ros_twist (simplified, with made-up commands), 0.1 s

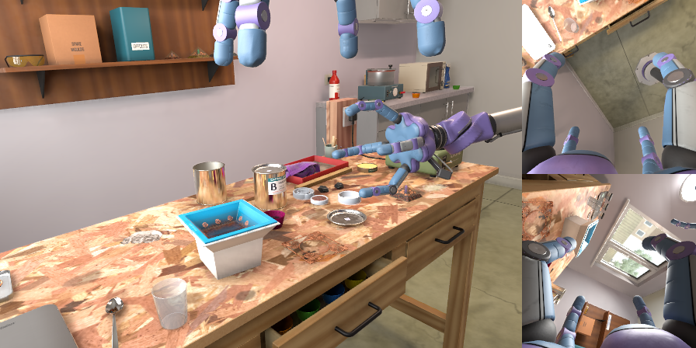R 646 -387 214, 88 47 -4, 16 -21 96, 158, tips 0 -88 179, 89 0 178, 0 89 178, -89 0 178. L 737 24 430, 0 0 -100, -39 -92 0, 195, tips 0 110 179, 110 0 179, 0 -110 179, -110 0 179. Camera 729 423 421, 16 -94 -30, -99 -15 -5

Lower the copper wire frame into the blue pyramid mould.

right_twist: {linear: {x: 0.016, y: 0.027, z: -0.018}, angular: {x: 0.07, y: 0.16, z: -0.45}}
right_gripper: {position: 0.158}
right_thumb: {thumb_x: 0.000, thumb_y: 0.000, thumb_z: 0.000}
right_index: {index_x: 0.000, index_y: 0.000, index_z: 0.000}
right_middle: {middle_x: 0.000, middle_y: 0.000, middle_z: 0.000}
right_ring: {ring_x: 0.000, ring_y: 0.000, ring_z: 0.000}
left_twist: {linear: {x: 0.000, y: 0.000, z: 0.000}, angular: {x: 0.00, y: 0.00, z: 0.00}}
left_gripper: {position: 0.195}
left_thumb: {thumb_x: 0.000, thumb_y: 0.000, thumb_z: 0.000}
left_index: {index_x: 0.000, index_y: 0.000, index_z: 0.000}
left_middle: {middle_x: 0.000, middle_y: 0.000, middle_z: 0.000}
left_ring: {ring_x: 0.000, ring_y: 0.000, ring_z: 0.000}
